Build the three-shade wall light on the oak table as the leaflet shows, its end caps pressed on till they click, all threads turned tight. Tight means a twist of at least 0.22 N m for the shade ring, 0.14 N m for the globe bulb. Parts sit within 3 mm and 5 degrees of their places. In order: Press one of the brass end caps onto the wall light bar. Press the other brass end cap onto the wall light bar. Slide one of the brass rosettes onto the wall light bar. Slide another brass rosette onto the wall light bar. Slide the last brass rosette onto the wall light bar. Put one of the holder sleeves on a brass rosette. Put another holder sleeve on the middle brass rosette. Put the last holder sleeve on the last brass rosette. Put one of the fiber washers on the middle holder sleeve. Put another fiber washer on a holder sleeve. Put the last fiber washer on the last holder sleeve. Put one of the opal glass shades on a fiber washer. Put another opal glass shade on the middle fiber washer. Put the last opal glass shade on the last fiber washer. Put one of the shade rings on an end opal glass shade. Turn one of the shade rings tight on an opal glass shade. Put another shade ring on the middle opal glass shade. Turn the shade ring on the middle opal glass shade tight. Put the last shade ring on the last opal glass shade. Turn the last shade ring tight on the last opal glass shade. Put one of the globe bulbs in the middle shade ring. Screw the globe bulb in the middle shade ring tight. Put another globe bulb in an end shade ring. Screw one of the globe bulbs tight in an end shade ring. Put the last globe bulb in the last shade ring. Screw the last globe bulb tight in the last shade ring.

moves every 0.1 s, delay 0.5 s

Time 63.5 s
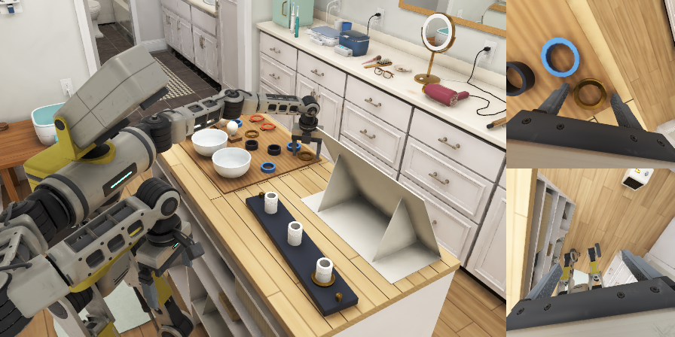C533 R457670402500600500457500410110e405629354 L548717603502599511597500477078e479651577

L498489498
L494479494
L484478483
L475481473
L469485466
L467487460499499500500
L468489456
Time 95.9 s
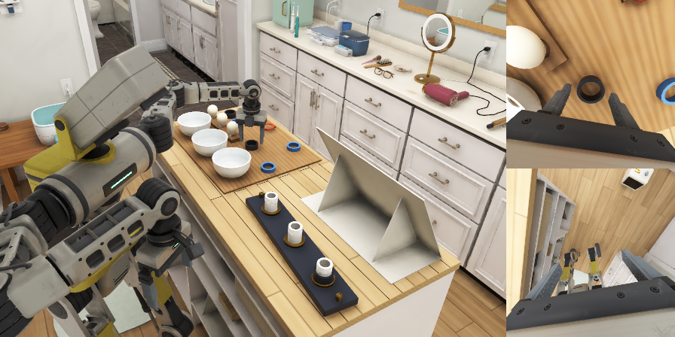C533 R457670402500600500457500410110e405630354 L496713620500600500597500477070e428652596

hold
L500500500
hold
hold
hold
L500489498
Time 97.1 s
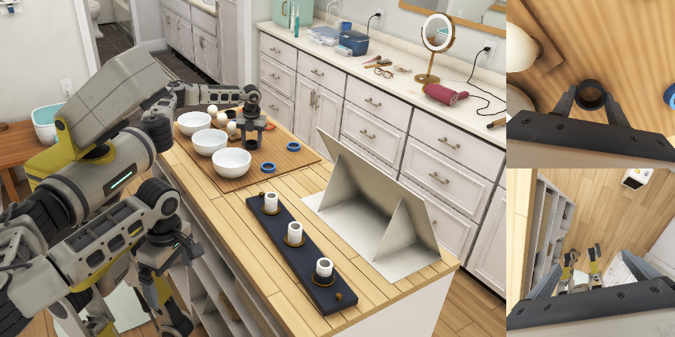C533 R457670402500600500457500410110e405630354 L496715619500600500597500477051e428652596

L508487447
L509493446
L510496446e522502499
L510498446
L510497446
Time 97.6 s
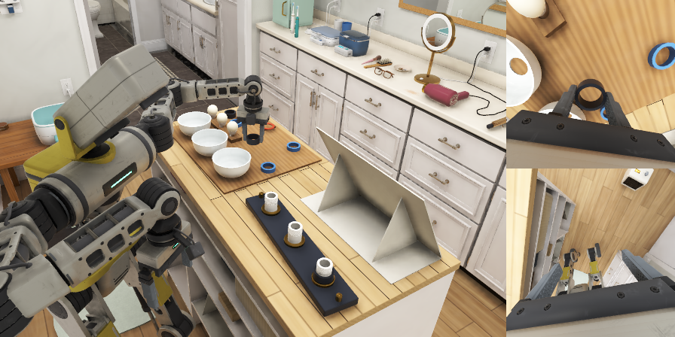C533 R457670402500600500457500410110e405629354 L498700601500600501597500477051e426651596

L511497446
L512498446
L512498446
L512497447
L513497447
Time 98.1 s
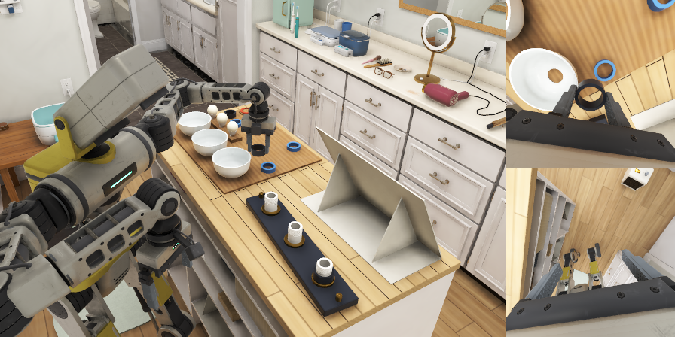C533 R457670402500600500457500410110e405629354 L503695572500600501597500477051e436651596

L514498447
L515499447
L515499448
L515499448
L516500448e537496462
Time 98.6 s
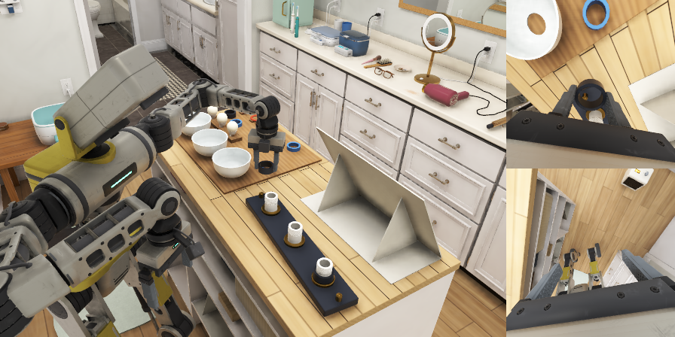C533 R457670402500600500457500410110e405629354 L509694543500600500597500477051e457648591

L517500448e534494460
L517499449
L516500451
L515502456
L512503467
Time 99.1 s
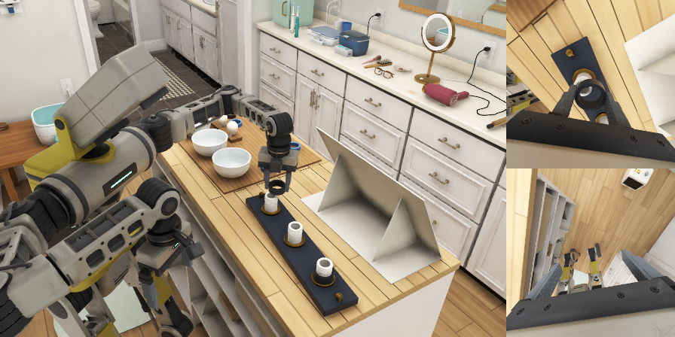C533 R457670402500600500457500410110e405629354 L517693514500600500597500477051e481648575

L508504479
L504503490
hold
hold
hold
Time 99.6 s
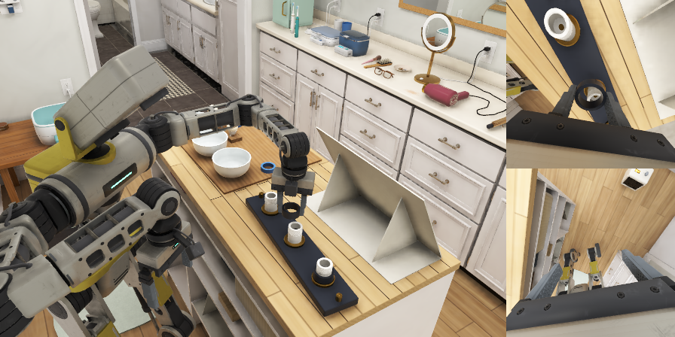C533 R457670402500600500457500410110e405630354 L526694487500600500597501477051e497646552

hold
L500504500
L500508500
L500510501
L500511501
L500515500
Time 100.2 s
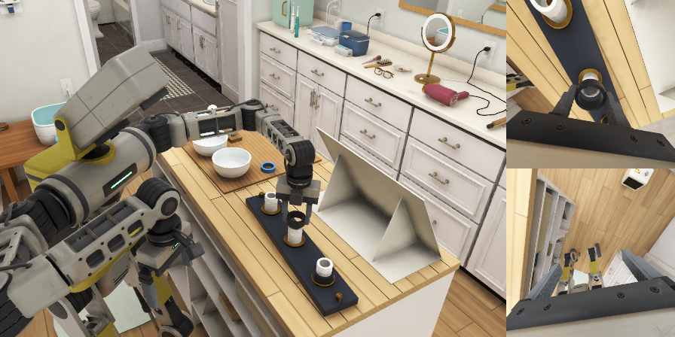C533 R457670402500600500457500410110e405630354 L528695481500600500597500477051e499646547

L500519500
L500520500
L500517500
L500514500
L500511500
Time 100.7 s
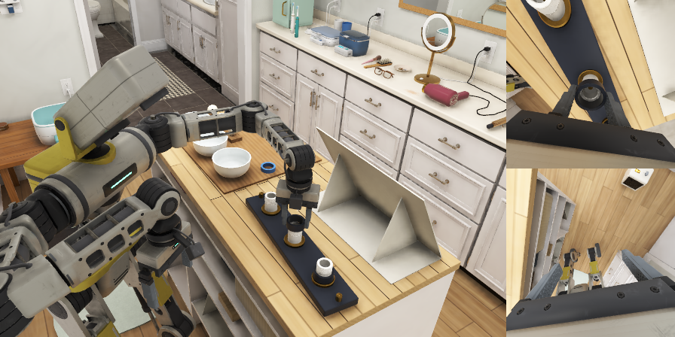C533 R457670402500600500457500410110e405630354 L528699481500600500597500477051e499648547

L500506500
hold
L500500500
hold
L500500500500500500510
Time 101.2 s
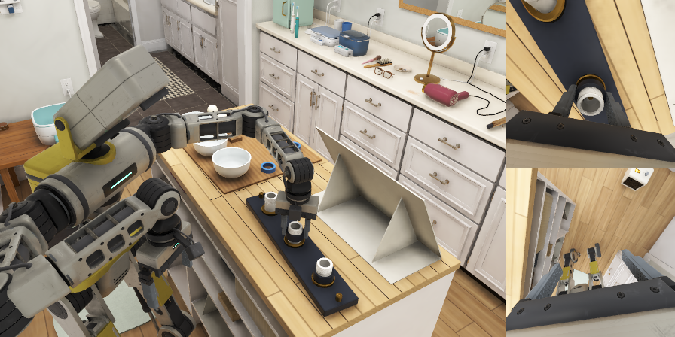C533 R457670402500600500457500410110e405630354 L528708481500600500597500477051e499652547

hold
hold
hold
hold
hold
L500491500
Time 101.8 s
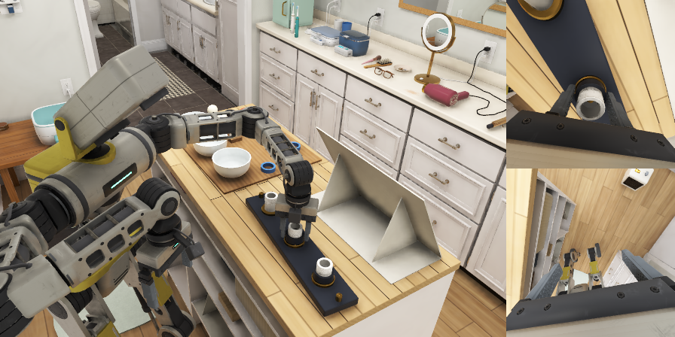C533 R457670402500600500457500410110e405630354 L528710481500600500597500477061e499652547

L500481500
L500472500
L499469500
L500472500
L500479500
L500489500
hold
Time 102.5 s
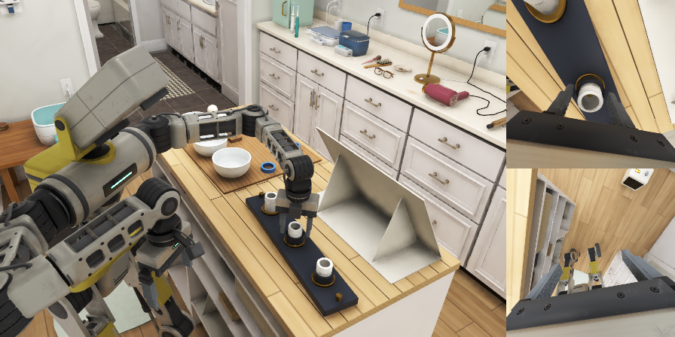C533 R457670402500600500457500410110e405630354 L528705481500600500597500477061e499651547

hold
B500500499
B500500493
B500500482
B500500470
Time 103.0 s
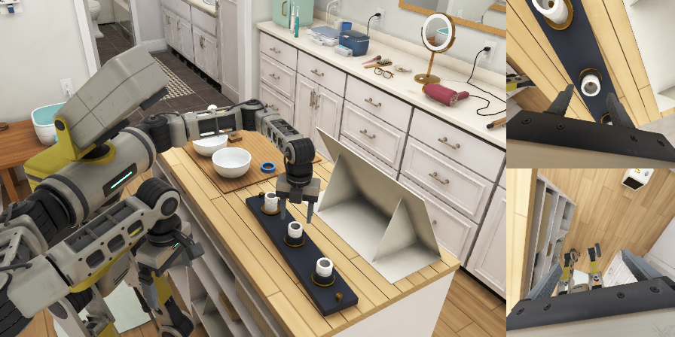C533 R457670402500600500457500410110e405630354 L528694481500600500597500477061e499646547

R499500499 L500500499 B500500458
L500500498 B500500447
B500500438
B500500432
B500500427
R499500500 B500500425
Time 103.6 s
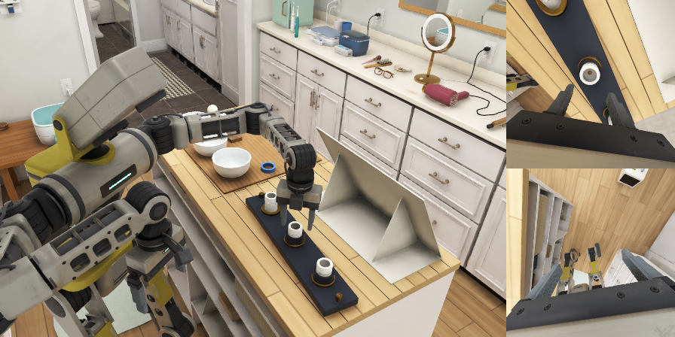C533 R452670398500600500451500413110e399630354 L528694472500600500595500470061e502646541

B500500425
B500500427
B500500430
B500500437
B500500446
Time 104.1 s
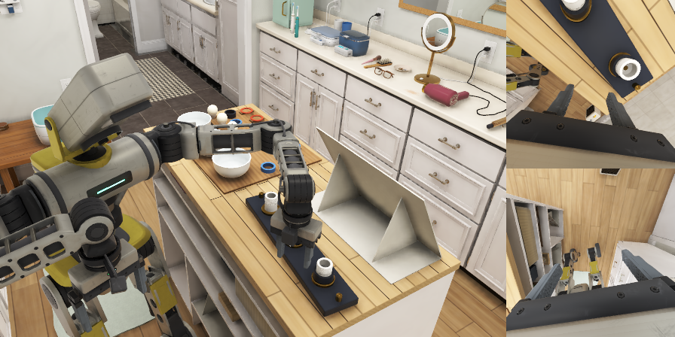C533 R430670386500600500431500428110e369630356 L522694438500600500585500447061e514646513

R501500500 B500500456
B500500467
R501500500 B500500479
L501500501 B499500491
R501500500 B494500499
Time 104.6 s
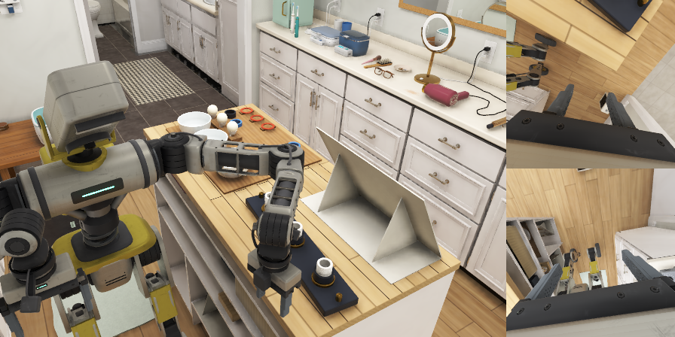C533 R405670379500600500414500448110e337630367 L508694406500600500569500427061e519646480

B484500501
B472500500
B461500500
B452500500
B445500500
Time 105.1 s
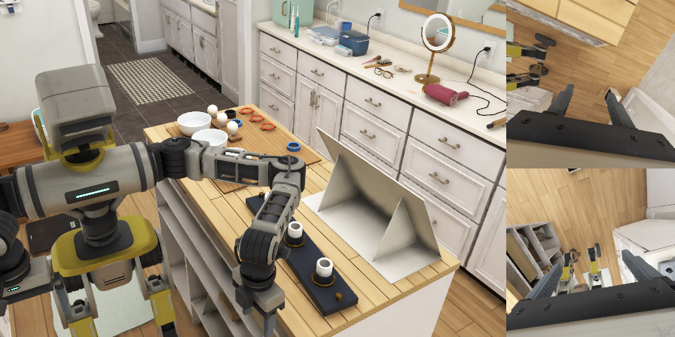C533 R396670379500600500410500456110e326630373 L501694397500600500562500421061e519646466

B439500499
B435500499
B434500500
B435500500
B439500500
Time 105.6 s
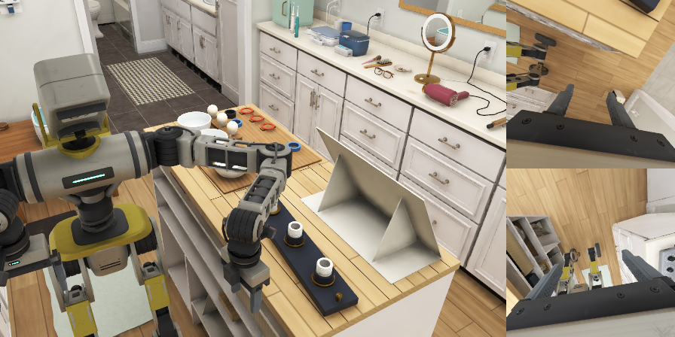C533 R388670396500600500410500456110e319630388 L493694414500600500562500422061e512646481

L500500500 B444500500
B451500500
B459500500
B469500500
B480500500
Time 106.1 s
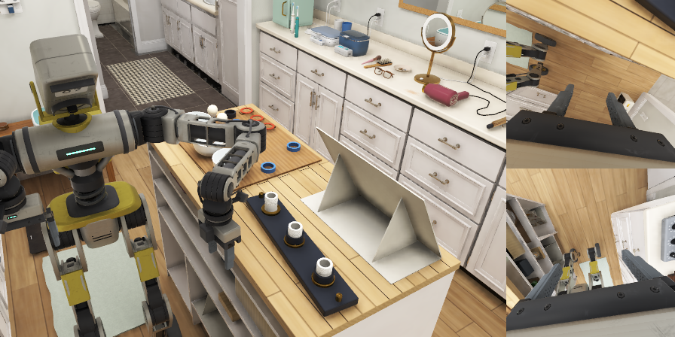C533 R372670428500600500410500456110e303630419 L477694446500600500562500421061e496646513

B492500500
B499500507
B501500520
R501500500 L501500501 B500500536
L501500502 B499500549
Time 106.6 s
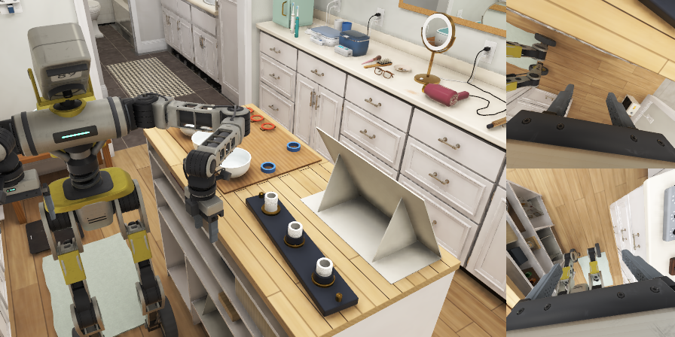C533 R362670449500600500410500456110e292630442 L467693467500600500562500421061e485646535

R501500501 B499500560
B500500567
R501500500 L500500501500499500500 B500500570
B500500569
B500500566
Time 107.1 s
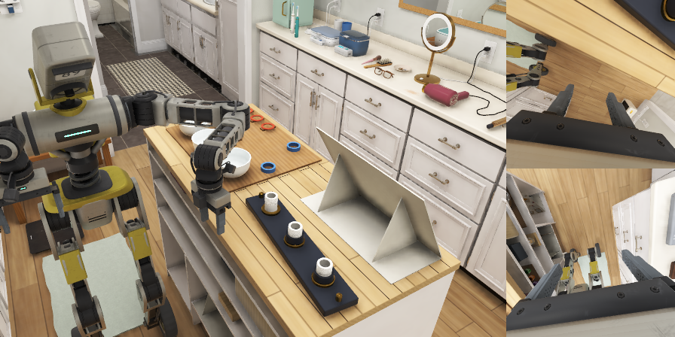C533 R369670450500600500414500449110e297630440 L472694476500600500568500426061e485646544

B500500559
B500500548
R499500500 L500500499 B500500534
B500500519
hold
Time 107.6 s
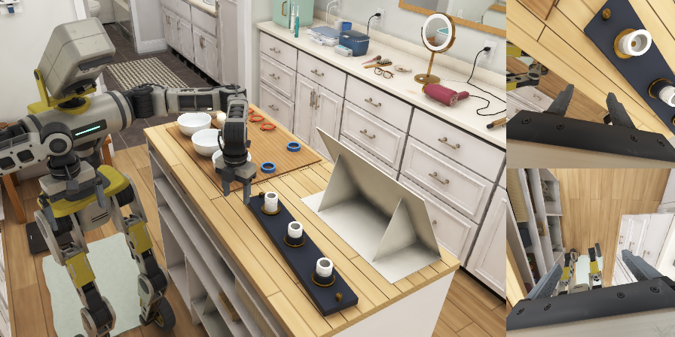C533 R394670456500600500429500429110e326630428 L487694508500600500585500447061e482647576

R499500499 L500500498500501500500
hold
L500500500
hold
hold
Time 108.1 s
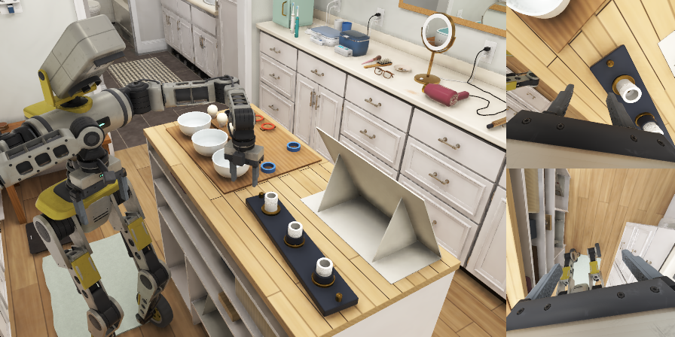C533 R406670462500600500440500420110e346630425 L491694525500600500591500459061e476647595

hold
L498500513500500500509
L497500528
L495500542
L494500549
L494500552
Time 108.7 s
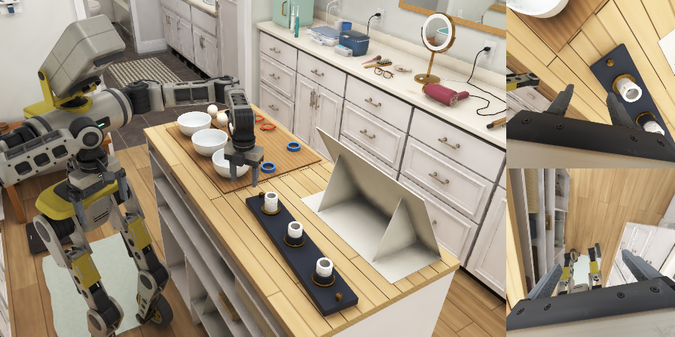C533 R406670461500600500439500420110e345630425 L491694525500600500591500458061e476647595

L494500553
L494500553
L494500553
L493501553
L493501553
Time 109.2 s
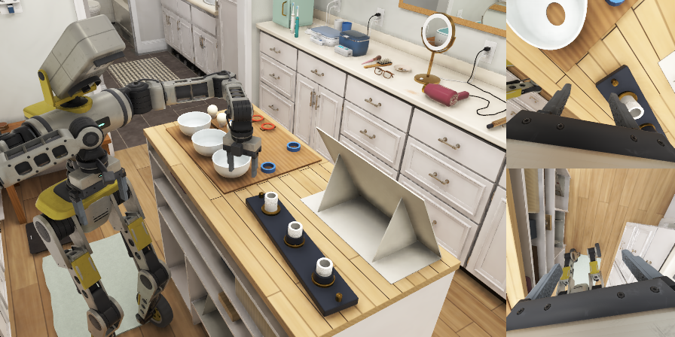C533 R406670461500600500439500420110e345630425 L489694541501600500591499458070e472647611

L494500553
L494500553
L494500553
L494500553e460504523
L494500553e460505520
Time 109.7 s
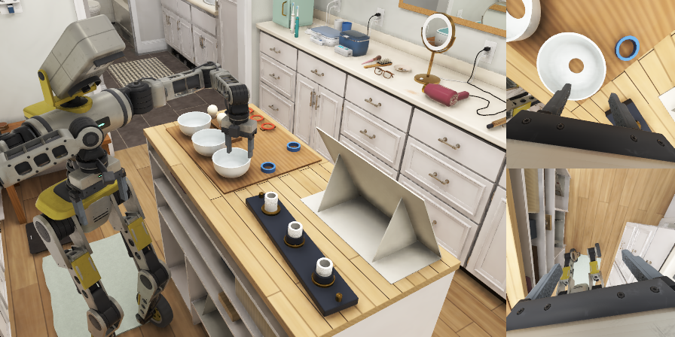C533 R406670461500600500439500420110e345630425 L486694570501600499591499458070e456648636

L494501553e461503515
L494500553e462502511
L494500553501501500500e466503509
L494500552e471501506
L494501553e474503504
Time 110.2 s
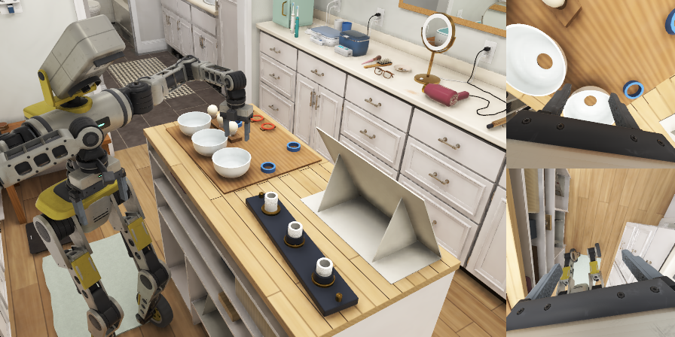C533 R406670461500600500439500420110e345630425 L483694599500600499591499458070e434649652

L494500553
L493500553
L493500553
L494500553500500500500
L494500552e493501500
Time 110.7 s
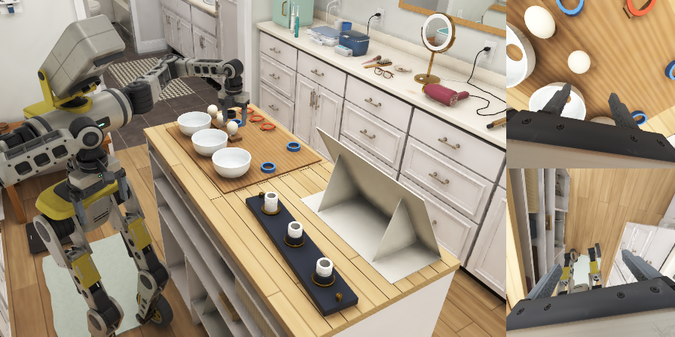C533 R406670461500600500439500420110e345630425 L479694628500600500590500457070e414650658

L494501552e497502500
L494501553
L495503551
L496512542
L497521531
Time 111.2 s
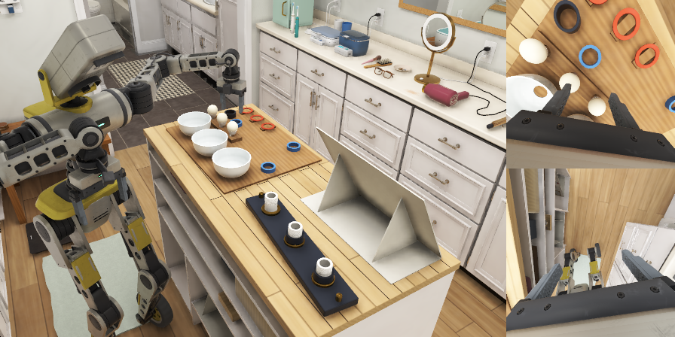C533 R406670461500600500439500420110e345630425 L476694657500600499590500457070e404650659

L499523518
L500519509
L500510503
hold
hold
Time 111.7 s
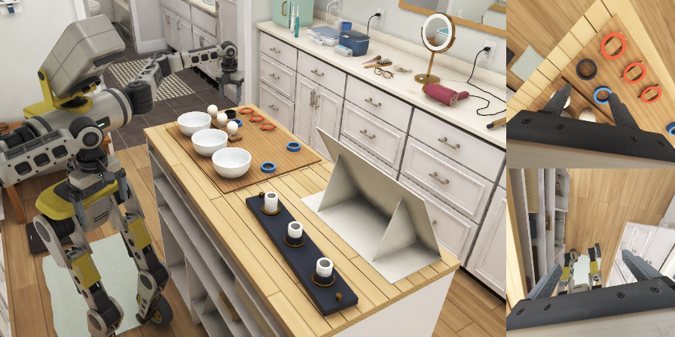C533 R406670461500600500439500420110e345630425 L473697684500600499590500457070e406650659

L500500500
hold
hold
L499508498e499507500
L499516497
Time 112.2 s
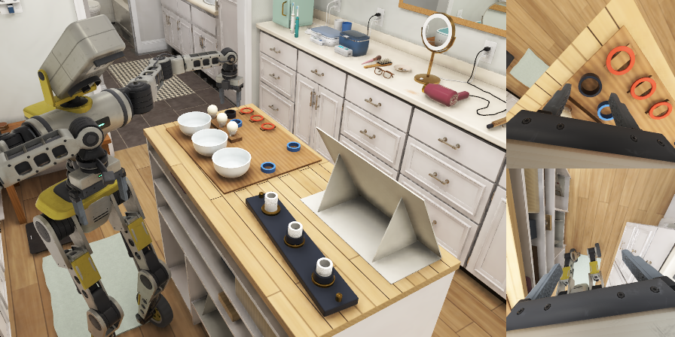C533 R406670461500600500439500420110e345630425 L472704689500600500590500457070e407651659

L499520498
L500520499
L500519499
L500516500
L500509500
L500503500
hold
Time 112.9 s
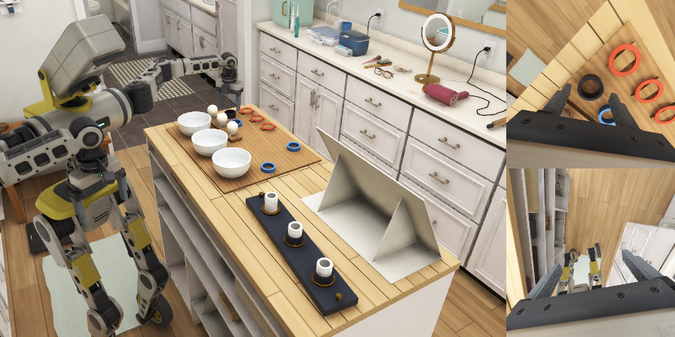C533 R406670461500600500439500420110e345630425 L472710689500600500590500457070e406654659

L500500500500500500470
hold
hold
hold
hold
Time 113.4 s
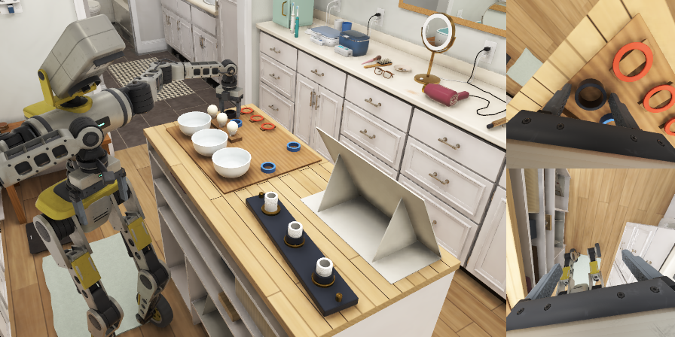C533 R406670461500600500439500420110e345630425 L472717689500600500590500457070e406656659

hold
L501488498
L502476494e499494501
L504468483e497492501
L506465471e497491501
L508465462e497493500
L509468458
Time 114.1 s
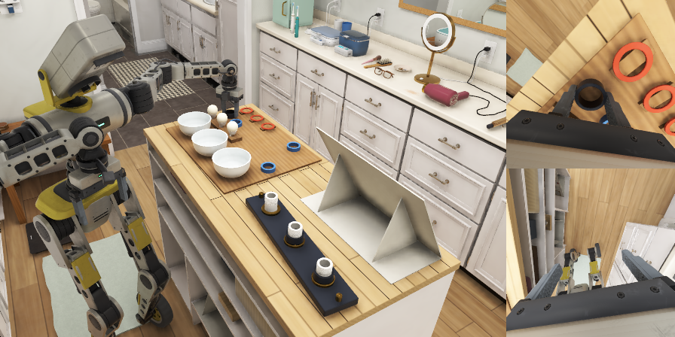C533 R406670461500600500439500420110e345630425 L472717689500600500590500457051e406656659

L511477453
L512486449e509492500
Re499500500 L513494447e511489499
L513499447
L513500446
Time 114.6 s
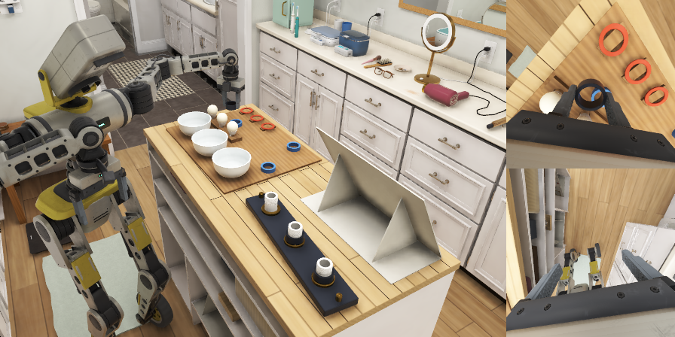C533 R406670461500600500439500420110e345629425 L474700677500600500590500457051e405652659

L512500446
L512500446
L513500447e532504493
L513500447
L513500446
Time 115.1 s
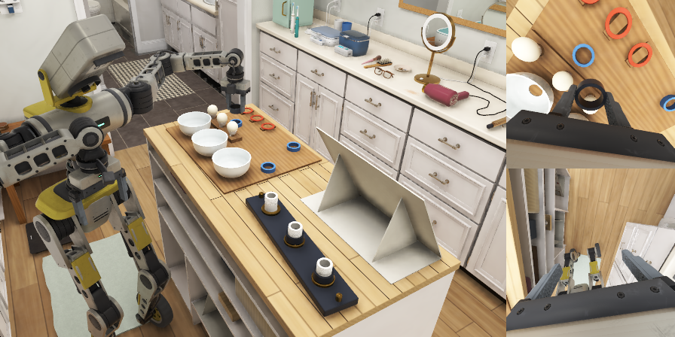C533 R406670461500600500439500420110e345629425 L481693650500600500590500457051e410647659

L512500446
L512500446
L512500447
L513500447
L513500447
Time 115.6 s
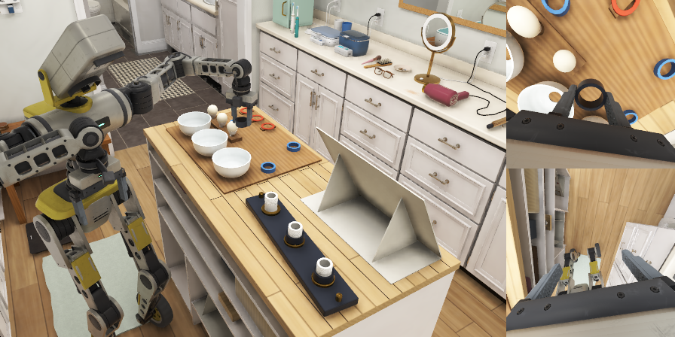C533 R406670461500600500439500420110e345629425 L488693620500600500590500457051e425648655

L513500446
L512500446
Re500500500 L512500446e532499461
L513500447
L513499447
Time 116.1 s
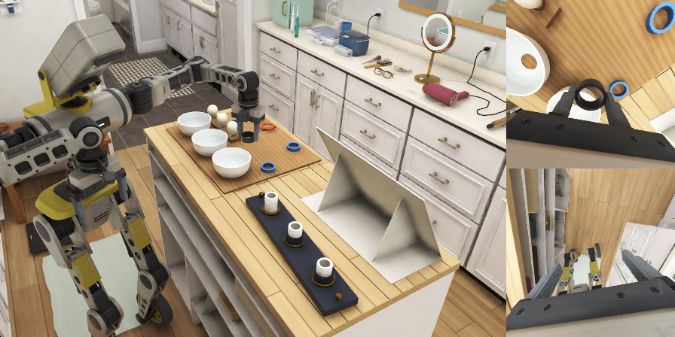C533 R406670461500600500439500420110e345629425 L494693591500600500590500457051e447648644

L512500447
L512500446
L512500446
L513500447
L513501450
